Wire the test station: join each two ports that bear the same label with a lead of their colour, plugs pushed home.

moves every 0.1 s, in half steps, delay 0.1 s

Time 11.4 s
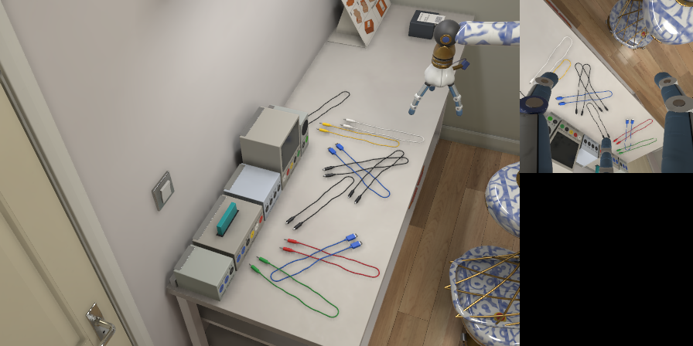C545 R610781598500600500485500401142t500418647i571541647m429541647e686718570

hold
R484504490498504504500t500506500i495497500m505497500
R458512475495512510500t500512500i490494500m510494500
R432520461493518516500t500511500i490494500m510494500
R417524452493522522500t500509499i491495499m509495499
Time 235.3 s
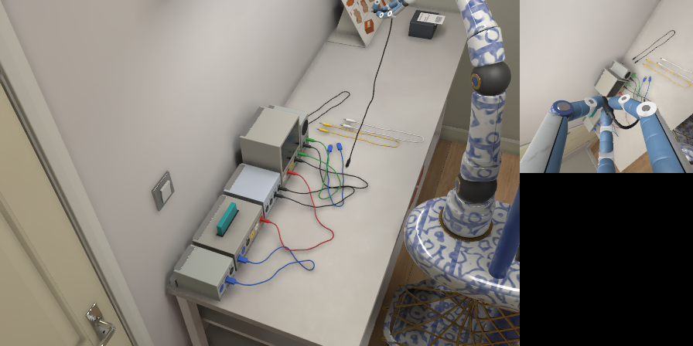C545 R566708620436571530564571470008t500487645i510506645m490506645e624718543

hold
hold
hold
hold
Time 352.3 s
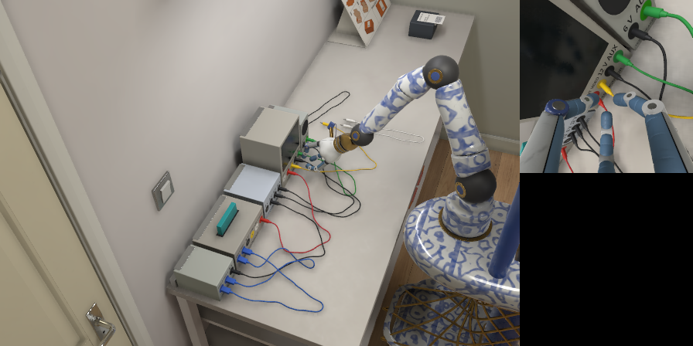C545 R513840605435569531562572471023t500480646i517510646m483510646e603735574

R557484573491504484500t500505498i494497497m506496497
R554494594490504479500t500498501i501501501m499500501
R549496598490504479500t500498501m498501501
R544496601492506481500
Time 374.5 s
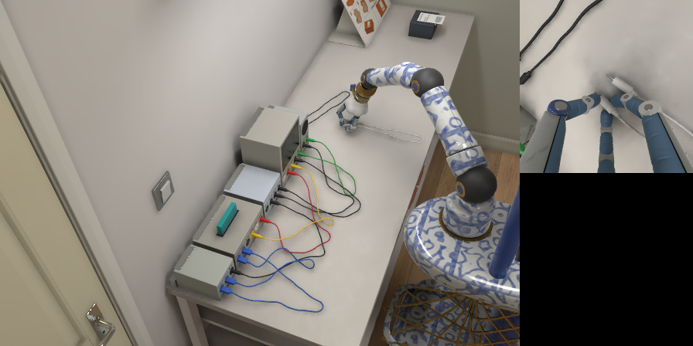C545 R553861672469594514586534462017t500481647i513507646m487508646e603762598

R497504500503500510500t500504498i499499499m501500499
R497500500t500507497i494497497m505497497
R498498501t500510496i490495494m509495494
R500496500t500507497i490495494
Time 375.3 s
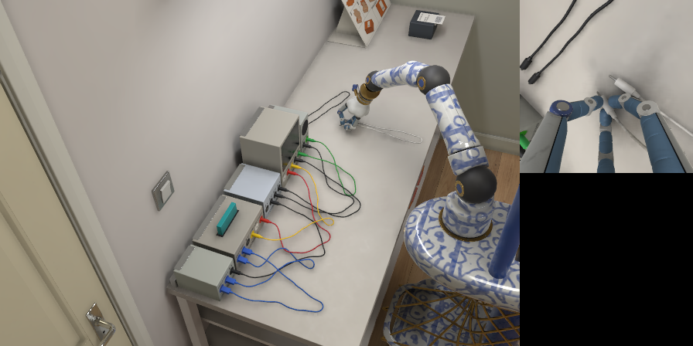C545 R553860672463591517584541463010t500486645i511505645m489505645e606760599

R500492500t500510495i483492490m517493490
R500484500
R499474498i482492489m517493489
R496464495501500502500
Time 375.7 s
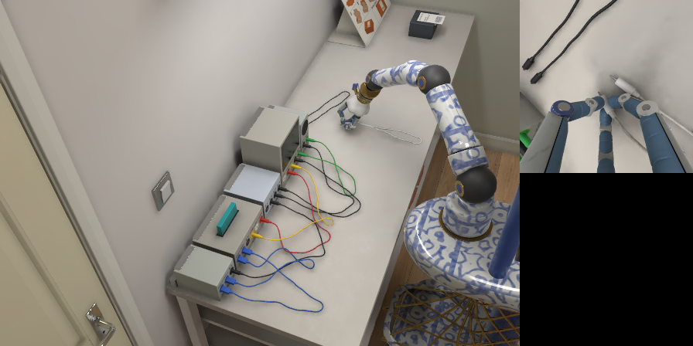C545 R553859672463591517584541463008t500488644i511505645m490505645e607759598

R493452485505498503500m517494490
R487442472510498505500i481493489
R476440450512498508500e516436454
R463446429515498508500m518495490e517432446
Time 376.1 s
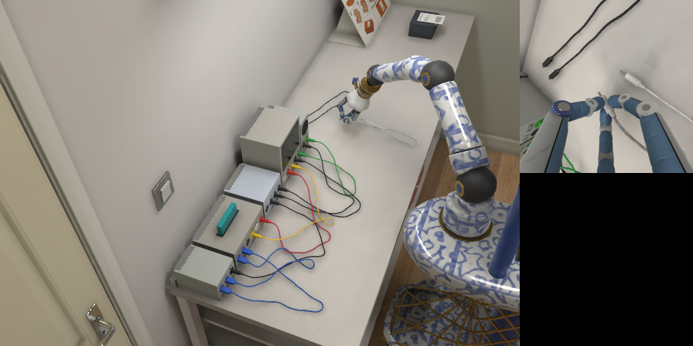C545 R551849669461590520583544466007t500489644i511505645m490505645e608751593

R457458416515498508500
R453470408515498508500
R452480407515498508500t500507497
R451488405515498508500i480494489
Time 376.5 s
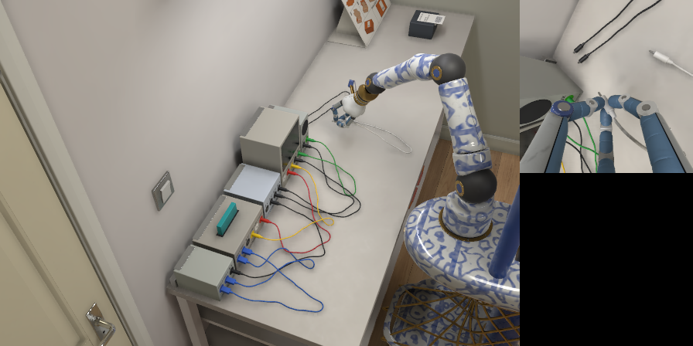C545 R542839652455584530580553472007t500489644i511505645m490505645e610738581

R451494405513498510500i480494488
R454498406513498510500
R452500404515498508500t500506497m519495489
R452502404516498510500
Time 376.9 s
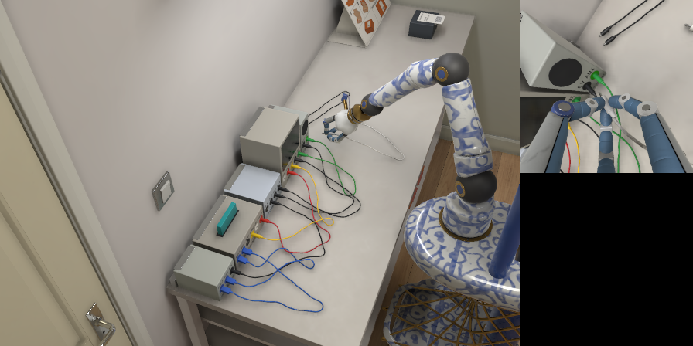C545 R531837631449577539576561480007t500489644i511506645m490506645e608731571

R451506405516498510500i480494488e464494467
R452510407515498508500m519495489
R449514407515498508500
R449520409515498508500t500505497
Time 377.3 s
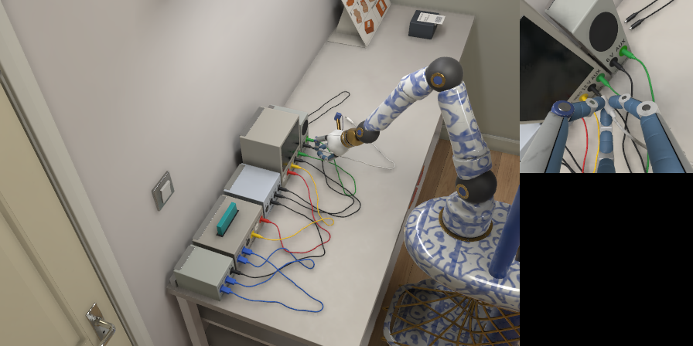C545 R520838611443568547572568489007t500489644i511506645m490506645e600730564

R447530416515498508500
R444540425515498508500i480495488
R446544449515498508500t500505498m520495489
R452544475514498507500
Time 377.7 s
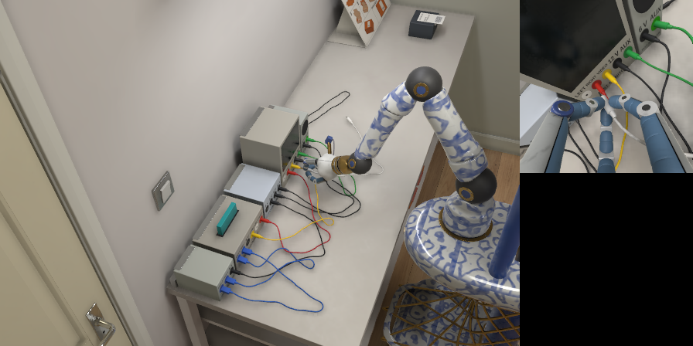C545 R508844593439558554568573498008t500489644i511506645m490506645e586736563

R464538494m519496489
R474528504503500503500t500504498m520496488
R485514505
hold
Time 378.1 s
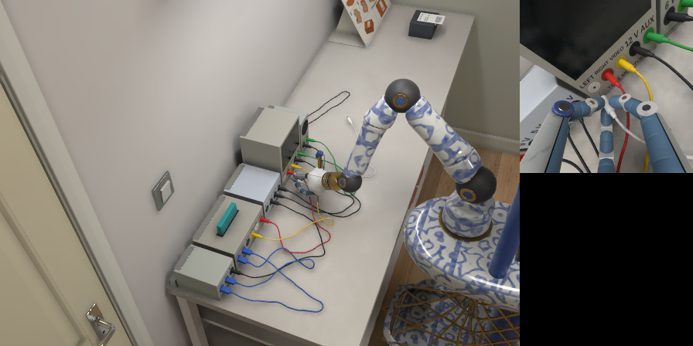C545 R500852590437553557566575503008t500489644i511506645m490506645e575746565

Rm519496489
Ri479495488
hold
R494498505498498494500
R485496507495496488500t500503499
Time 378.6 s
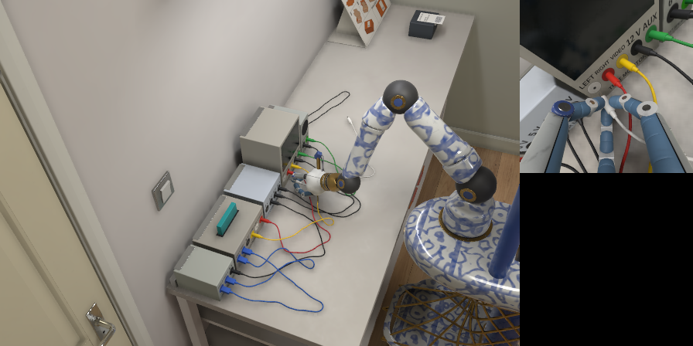C545 R499853591437552557565576503008t500489644i511506645m490506645e574747566

R485496507
R488496505
R490498503
R493500504m520497489
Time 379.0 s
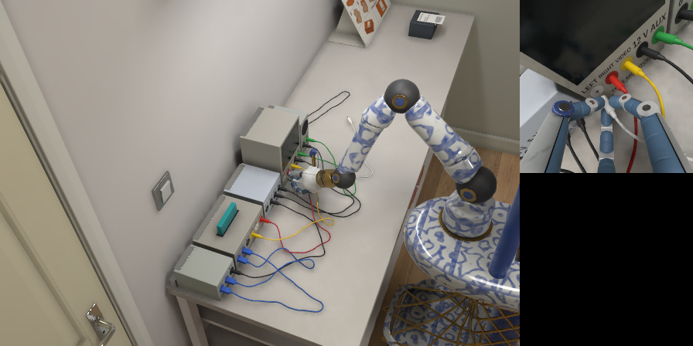C545 R496852592439557555569572503008t500489644i511506645m490506645e575746565

R495500504t500503499
Rt500502499
Ri478495487m519497489
hold
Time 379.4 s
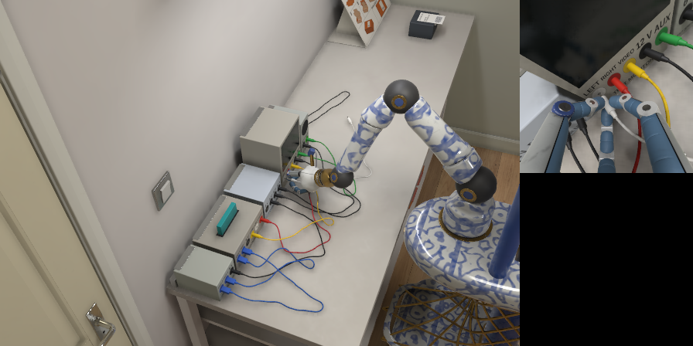C545 R495852592438557555569572503008t500489644i511506645m490507645e574746565

Rt500505497i473492481m524493484
R495500504500498500500t500509495i468489476m529490479
R491500505500496500500t500510495i468489475m530490478
R490500506i469489477
R487500506t500508496i470490478m529491479
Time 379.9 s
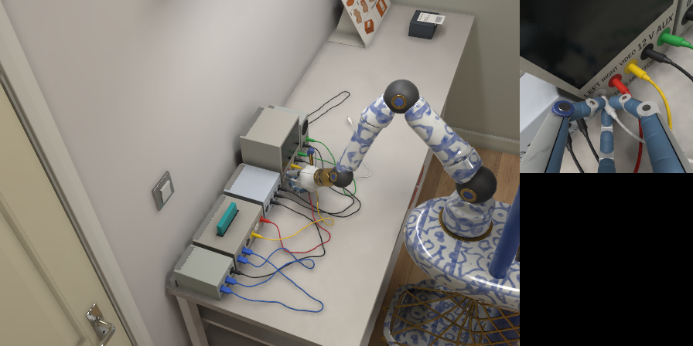C545 R495852593438557554569572504007t500490644i511506645m491507644e575746565

R487500506m528491480
R487502506i470490478
R488502508
Rt500507497
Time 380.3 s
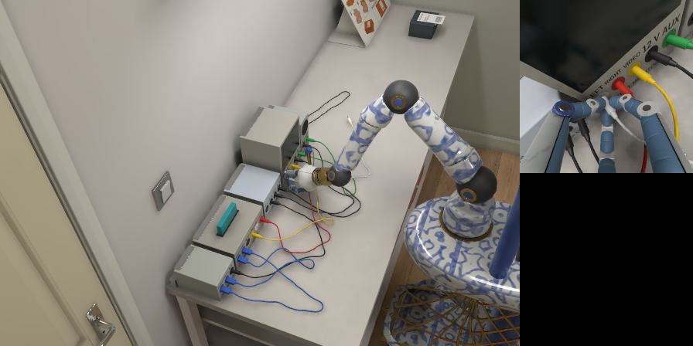C545 R493852594438557553569572504007t500491643i511507645m491507644e574747566

hold
Rt500506497m528491480
Rt500505498i476492484m522493486
R497500503t500502499i491497496m508497496
R501498502t500499500i501500500m500500501
Rt500499500i501500500m499500500
R501500502497500500500t500498500i501501500m499501500
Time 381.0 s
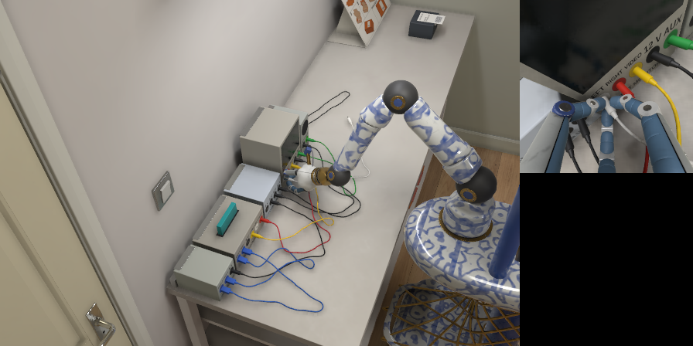C545 R493852594437557553569572504009t500490644i512508646m489508645e574747566

R506500500491500502500t500497500i501501500m499501499
R510498499483502504500t500497500i502501500
R519488494477504504500m500501499
R526476491473504505500i502502500m500501499
